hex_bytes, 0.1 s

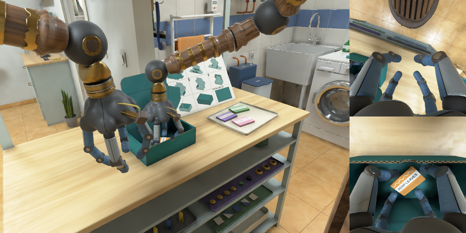R -73 493 777, 0 100 -2, -99 0 13, 69, tips 0 -44 178, 57 0 184, 0 45 178, -61 0 178. L -141 340 471, 11 99 9, 13 7 -99, 55, tips 0 37 179, 37 0 179, 0 -38 179, -37 0 179. Base. Camera 1377, -2 44 90, 100 4 0

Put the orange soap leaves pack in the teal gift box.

7FF7F6735800800800A568008008008008008008008008008008008007FD7FA803800800800B78800800800800800800800800800800800800800800800
